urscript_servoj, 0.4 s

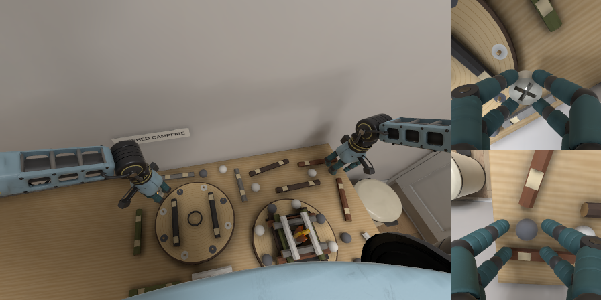R joints 80 73 -123 82 -87 47 96, 397 -484 804, 0 0 -100, -6 100 0, 34, tips 19 -26 132, 19 25 131, -19 25 131, -19 -25 131. L joints 81 41 -117 106 -110 60 123, 408 155 838, 4 -1 -100, 64 77 2, 14, tips 19 14 130, 19 -16 131, -19 -16 131, -19 15 130. Torso joints 776. Base. Camera 122 -15 1463, 54 -11 -84, -19 -98 0
servoj([1.3962, 1.2702, -2.1523, 1.4350, -1.5171, 0.8201, 1.6678]) # right
rq_move(177) # right
set_thumb([0.019, -0.026, 0.132]) # right
set_index([0.019, 0.025, 0.131]) # right
set_middle([-0.019, 0.025, 0.131]) # right
set_ring([-0.019, -0.025, 0.131]) # right
servoj([1.4082, 0.7132, -2.0448, 1.8489, -1.9280, 1.0392, 2.1487]) # left
rq_move(224) # left
set_thumb([0.019, 0.014, 0.130]) # left
set_index([0.019, -0.016, 0.131]) # left
set_middle([-0.019, -0.016, 0.131]) # left
set_ring([-0.019, 0.015, 0.130]) # left
set_torso([0.776])
set_base([0.000, 0.000, 0.0000])

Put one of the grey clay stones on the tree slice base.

servoj([1.3970, 1.2710, -2.1523, 1.4361, -1.5179, 0.8209, 1.6685]) # right
set_thumb([0.019, -0.025, 0.132]) # right
servoj([1.3736, 0.4994, -2.0742, 1.9629, -2.0337, 1.0902, 2.2233]) # left
rq_move(255) # left
set_thumb([0.019, 0.007, 0.127]) # left
set_index([0.019, -0.003, 0.126]) # left
set_middle([-0.019, -0.003, 0.127]) # left
set_ring([-0.019, 0.004, 0.126]) # left
set_base([0.000, 0.000, 0.0001])
